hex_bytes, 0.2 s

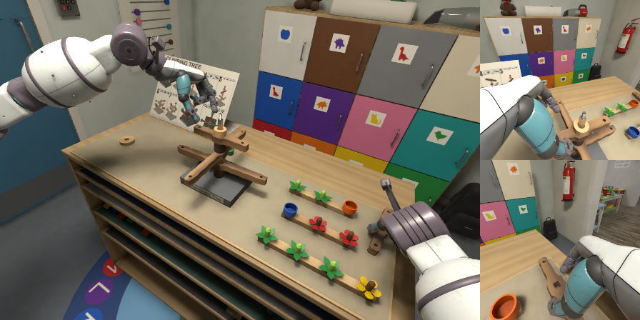R 449 530 434, -6 85 52, 99 0 12, 38, tips 21 18 153, 21 98 155, 9 54 93. L -85 320 666, 43 86 -29, -56 0 -83, 39, tips 21 -17 153, 22 -100 155, 9 -54 92. Base. Camera 572, 4 59 80, 100 -7 0

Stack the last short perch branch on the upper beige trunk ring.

807800853800800800BF38018118008027E28008008008005B28367A27887928DF9E780080C800800800800800800800800800800
